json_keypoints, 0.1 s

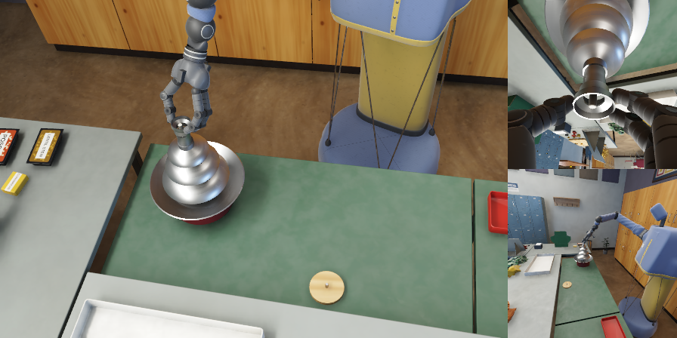R 872 -288 385, 56 -4 -83, 7 100 0, 47, tips 0 -35 176, 15 36 178, -15 35 178. Base. Camera 1595 496 1560, -46 -36 -81, -50 86 -10
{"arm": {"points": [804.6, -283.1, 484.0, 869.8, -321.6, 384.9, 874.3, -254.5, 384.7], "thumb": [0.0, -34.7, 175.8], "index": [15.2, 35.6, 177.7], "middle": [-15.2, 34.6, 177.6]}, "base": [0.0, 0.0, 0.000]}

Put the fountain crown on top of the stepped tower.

{"arm": {"points": [804.8, -283.6, 479.8, 870.6, -314.7, 380.9, 874.1, -262.3, 380.7], "thumb": [0.0, -6.6, 166.2], "index": [15.2, 11.9, 170.9], "middle": [-15.2, 11.9, 171.6]}}
